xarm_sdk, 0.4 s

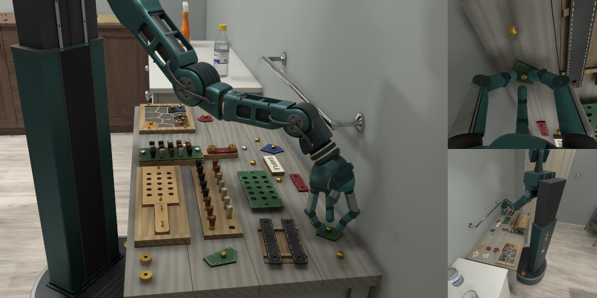R 687 -33 31, 13 5 -99, -97 21 -12, 25, tips 0 -21 152, 18 10 152, -19 11 152. Base. Camera 821 -853 576, -40 81 -43, 89 46 5
arm.set_servo_cartesian([686.9, -33.2, 30.6, -173.2, 4.1, -101.5])
arm.set_gripper_position(145)
arm.move_thumb(0.0, -20.5, 152.1)
arm.move_index(17.8, 10.3, 152.1)
arm.move_middle(-18.7, 10.8, 151.8)
base.move(0.0, 0.0, 0.0)

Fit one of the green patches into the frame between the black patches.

arm.set_servo_cartesian([686.5, -33.7, 20.2, -176.9, 3.5, -101.8])
arm.set_gripper_position(85)
arm.move_thumb(0.0, -14.2, 152.1)
arm.move_index(12.0, 7.2, 152.2)
arm.move_middle(-14.2, 8.0, 151.9)
